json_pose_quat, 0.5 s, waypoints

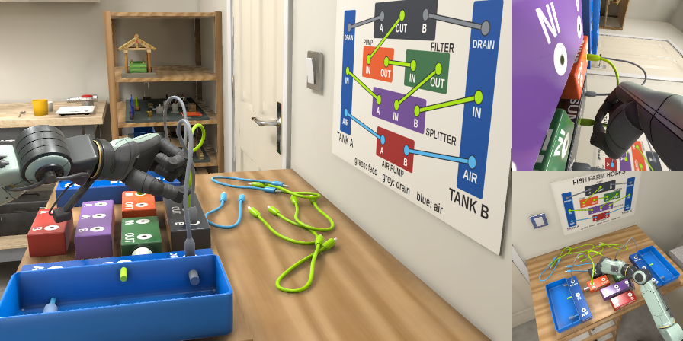R 634 93 93, 87 -13 -48, 27 93 25, 0, tips 21 46 129, 25 64 132, 9 54 76, -14 51 67. Base. Camera 532 -835 371, 22 94 -25, 97 -23 0
{"arm": {"position": [0.634, 0.093, 0.093], "rotation": [0.508, 0.185, 0.840, 0.037], "gripper": 0.000, "thumb": [0.021, 0.046, 0.129], "index": [0.025, 0.064, 0.132], "middle": [0.009, 0.054, 0.076], "ring": [-0.014, 0.051, 0.067]}, "base": [0.000, 0.000, 0.000]}

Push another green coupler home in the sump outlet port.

{"arm": {"position": [0.634, 0.093, 0.094], "rotation": [0.502, 0.183, 0.845, 0.035], "thumb": [0.026, 0.071, 0.113], "index": [0.031, 0.040, 0.113], "middle": [0.009, 0.055, 0.076]}}
